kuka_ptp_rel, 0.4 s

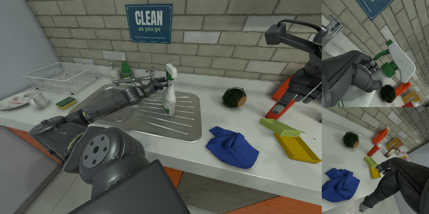R joints 141 5 -101 89 -76 81 -98, 448 91 310, 0 0 -100, 100 0 0, 81, tips 13 -10 103, 18 89 104, 3 90 105, -11 90 102, -24 88 86. L joints -66 48 68 129 39 -4 128, 394 477 205, 83 -55 7, -55 -84 0, 24, tips 12 -20 105, 19 -56 105, 4 -57 105, -9 -36 47, -18 -35 43. Torso joints 703. Camera 97 76 462, 40 65 -65, 85 -52 0

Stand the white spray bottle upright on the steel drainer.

L: PTP_REL {A1 2.24, A2 -1.04, A3 -3.50, A4 -0.26, A5 -1.28, A6 0.61, A7 -1.32}
L: GRIP(8.9)
